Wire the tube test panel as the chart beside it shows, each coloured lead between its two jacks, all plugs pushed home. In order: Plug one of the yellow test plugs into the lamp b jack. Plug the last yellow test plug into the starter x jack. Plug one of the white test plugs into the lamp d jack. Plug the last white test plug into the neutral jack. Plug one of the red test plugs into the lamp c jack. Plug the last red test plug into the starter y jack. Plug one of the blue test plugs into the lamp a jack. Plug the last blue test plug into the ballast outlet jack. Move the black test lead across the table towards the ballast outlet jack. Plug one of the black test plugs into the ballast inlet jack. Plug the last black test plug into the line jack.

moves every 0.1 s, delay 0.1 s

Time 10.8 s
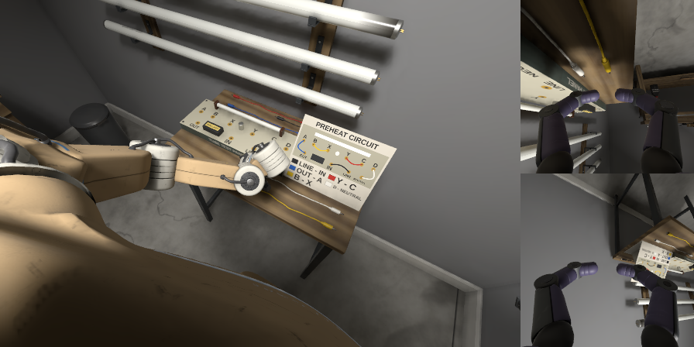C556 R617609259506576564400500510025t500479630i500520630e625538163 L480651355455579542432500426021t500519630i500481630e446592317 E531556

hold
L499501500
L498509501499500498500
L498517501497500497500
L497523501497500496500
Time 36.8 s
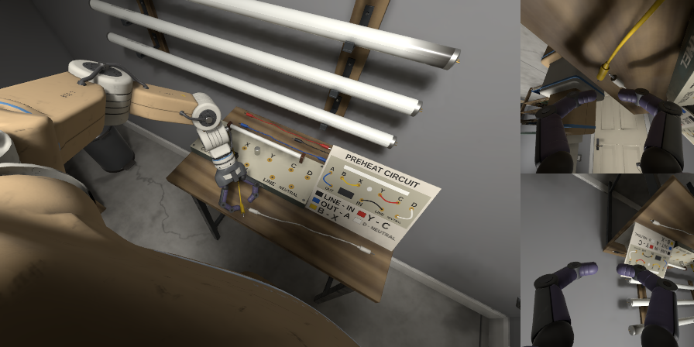C556 R617608259506576564400500510025t500479630i500520630e625538162 L488658326534583455580501561029t500523630i500478631e427565336 E531556

L497513501502493501500
L498514499501497500500
L500512499
L499509499t500494500i500505500
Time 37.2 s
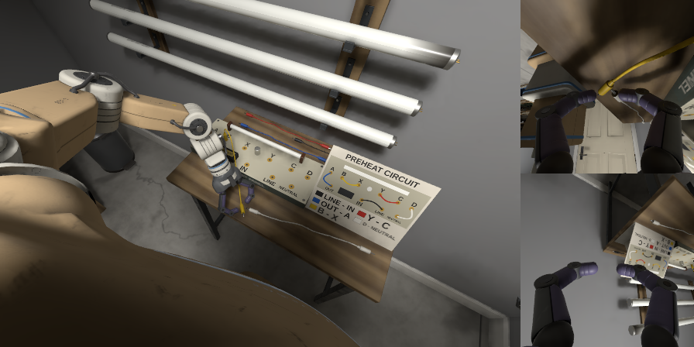C556 R617608259506577564400500510025t500479630i500520630e625538162 L487663327537585462572500570029t500523630i500478631e424567334 E531556

hold
L499502499
Li500504501
Lt500499501i500504501
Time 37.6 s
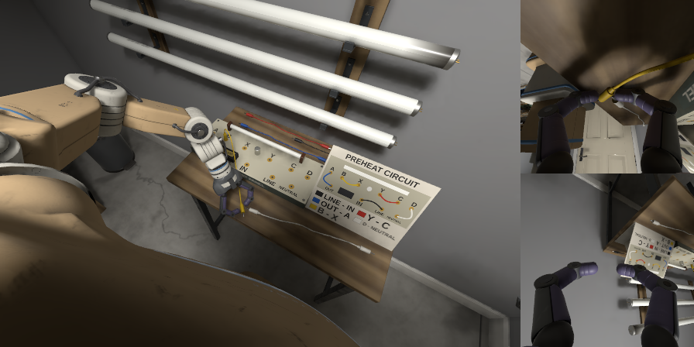C556 R617608259506576564400500510025t500479630i500520630e625538163 L487665327537585462572500570020t500518629i500481630e424569334 E531556

Lt500499501i500504501
Lt500498501i500504501
Lt500497501i500504501
Lt500497501i500504501
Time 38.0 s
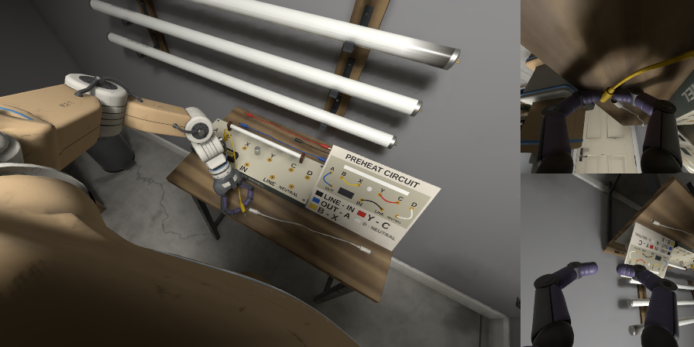C556 R617608259506577564400500510025t500479630i500520630e625538163 L487665327537585462572500570014t500516629i500485630e425569334 E531556

Lt500497501i500504501
Lt500501500i500502499
Lt500499499i500505498
Lt500497498i500508496
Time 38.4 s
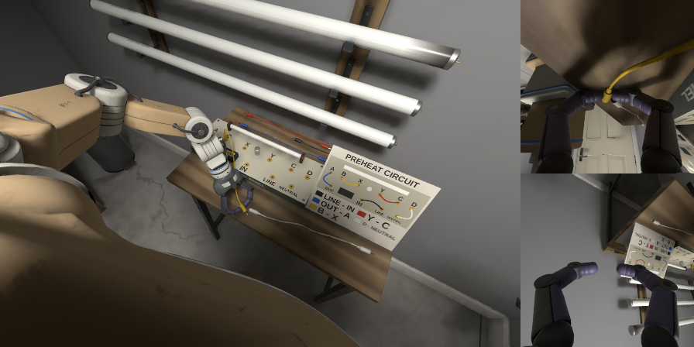C556 R617608259506576564400500510025t500479630i500520630e625538163 L487665327537585462572500570010t500514629i500488630e424569334 E531556

hold
Lt500495499i500507497
Li500507497
hold
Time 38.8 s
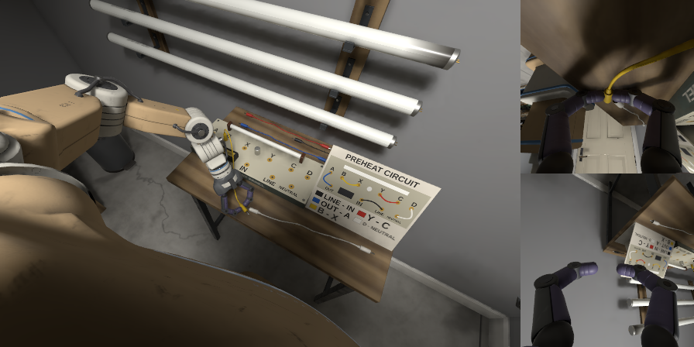C556 R617608259506576564400500510025t500479630i500520630e625538163 L487666327537585462572500570008t500514628i500489629e425569334 E531556

hold
L498493499t500492496i500514492
L498484502499498500500t500487492i500521486
L498475513498492501500t500488493
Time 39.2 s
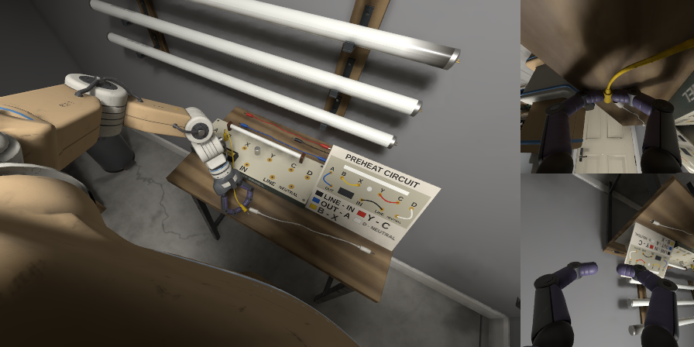C556 R617608259506577564400500510025t500479630i500520630e625538163 L487665327537585462572500570007t500513629i500489630e424568334 E531556

L497471526496485502500t500491495i500516490
L496466536493477503500t500494498i500511494
L496462543491472504500
L496462544489468504500t500494497
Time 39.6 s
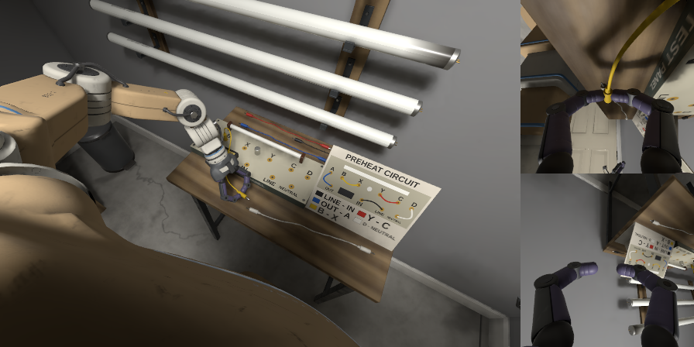C556 R617608259506576564400500510025t500479630i500520630e625538162 L486654336542584466557506582007t500513629i500489630e419563335 E531556

L497465542489467504500t500492496i500514491
L497469538488465504500t500491494i500517489
L497473534487465504500t500489493i500519487
L498478529486466503500t500488492i500521485
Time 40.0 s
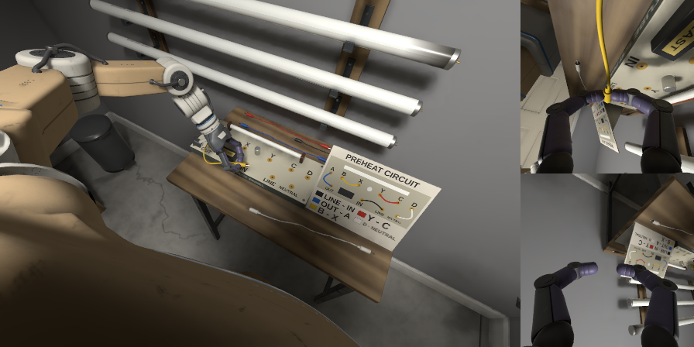C556 R617608259506577564400500510025t500479630i500520630e625538162 L485640354551582474513522597006t500512629i500489630e416557335 E531556

L499481526485466502500t500486491i500523483
L499484523484466501500i500524482
L498486521484466500500
L499488518484467500500
